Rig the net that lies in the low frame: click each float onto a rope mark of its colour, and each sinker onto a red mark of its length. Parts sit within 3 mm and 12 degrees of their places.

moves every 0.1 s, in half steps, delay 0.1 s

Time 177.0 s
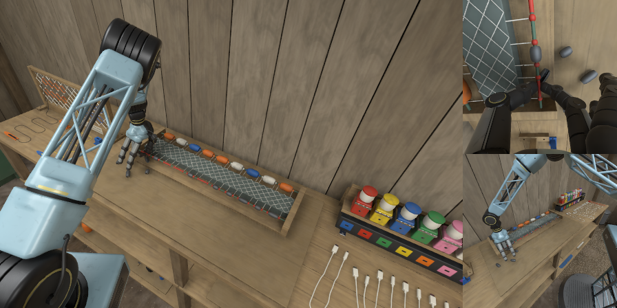C541 R413701483502600503440503420001t500485675i530612667m500509677r470614665e447554403

R498498501t500505498i500492505m500491496r500492505
R500500500t500503499i500497502m500495498r500497502
R502498499t500501500i500503498m500499500r500503498
R502496499t500499500i500505497m500501500r500505497
R500492500
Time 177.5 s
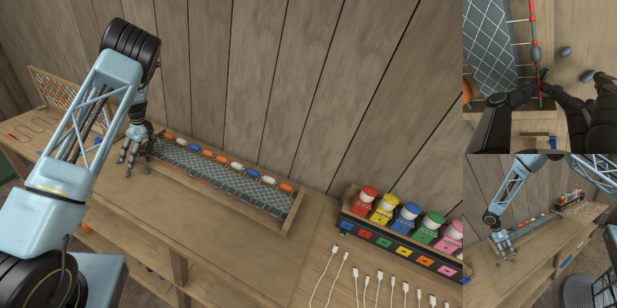C541 R413700483502600503440503420003t500484675i530609669m500511677r470611668e447553403

R500488500t500499500
R500482500t500498500m500501500
R502478499t500495500i500505497m500506500r500504497
R502474499502502499500t500491500i500509493m500511501r500508494
R504476500504504498500t500489500i500510492m500514501r500509493
